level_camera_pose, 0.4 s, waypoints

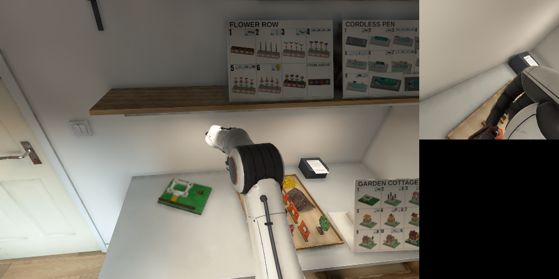R 146 688 777, 2 100 1, 88 -2 48, 2, tips 24 49 154, 26 81 156, 9 64 89, -15 61 79, -31 60 72. Base. Camera 823, 0 54 84, 100 0 0
R536672444502600501588498548002t500500500i500500500m500500500r500500500l500500500 B500500500

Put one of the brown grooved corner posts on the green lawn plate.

R500675447502600502566498575000t501507498i501493496m500499500l501500500
